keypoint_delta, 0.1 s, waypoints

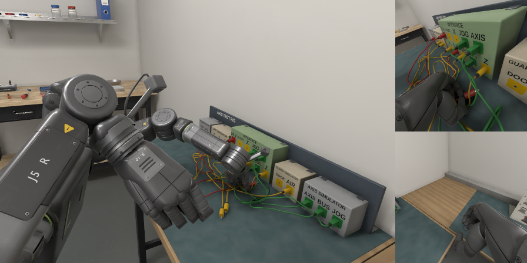R -4 260 335, 36 88 31, 65 0 -76, 13, tips 17 27 106, 17 67 107, 6 43 74, -10 41 66, -22 39 59. L 195 529 818, 37 93 6, 16 0 -99, 0, tips 17 -35 106, 19 -49 108, 7 -45 63, -10 -42 56, -22 -42 51. Base. Camera 531, 1 35 94, 100 -2 0

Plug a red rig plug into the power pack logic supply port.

R500500500503500497497501504t499500499i500500500m500500500r500500500l500500500 L476485497501499494500499503t503481488i504517487m500500500r500500500l500500500 B500500500
